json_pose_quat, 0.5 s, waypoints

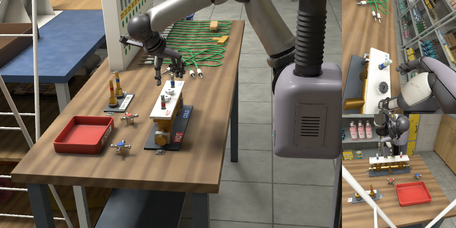R 424 -171 949, 0 0 -100, -63 -78 0, 65, tips 13 2 105, 19 78 107, 5 80 105, -8 33 55. Base. Camera 168 1147 1495, 17 -88 -44, -99 -16 -6
{"arm": {"position": [0.424, -0.171, 0.949], "rotation": [0.001, -0.943, 0.334, -0.001], "gripper": 0.065, "thumb": [0.013, 0.002, 0.105], "index": [0.019, 0.078, 0.107], "middle": [0.005, 0.080, 0.105], "ring": [-0.008, 0.033, 0.055]}, "base": [0.000, 0.000, 0.000]}

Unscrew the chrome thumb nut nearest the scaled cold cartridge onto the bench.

{"arm": {"position": [0.423, -0.171, 0.914], "gripper": 0.037, "thumb": [0.013, 0.015, 0.105], "index": [0.020, 0.064, 0.105], "middle": [0.005, 0.065, 0.105]}}
